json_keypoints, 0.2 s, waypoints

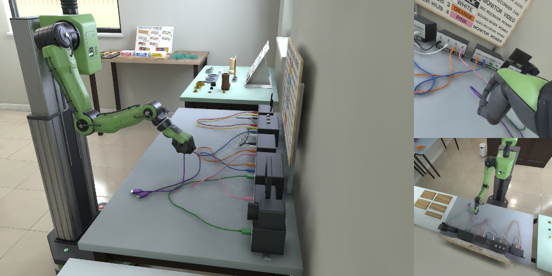R 587 -187 74, 12 9 -99, 97 -23 10, 0, tips 18 39 107, 19 51 108, 7 45 63, -10 43 55. Base. Camera 914 -1302 663, -19 89 -41, 98 21 0
{"arm": {"points": [572.3, -198.2, 192.4, 577.4, -184.9, 72.8, 596.8, -189.5, 74.8], "thumb": [17.9, 38.6, 106.8], "index": [19.3, 50.7, 107.7], "middle": [6.6, 45.1, 62.8], "ring": [-10.3, 42.9, 55.4]}, "base": [0.0, 0.0, 0.000]}

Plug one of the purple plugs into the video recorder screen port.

{"arm": {"points": [569.2, -218.5, 240.7, 581.7, -203.0, 121.9, 600.7, -209.4, 124.8], "thumb": [20.9, 59.0, 92.7], "index": [23.6, 32.7, 93.7], "middle": [6.6, 44.6, 63.1], "ring": [-10.3, 43.0, 55.3]}}
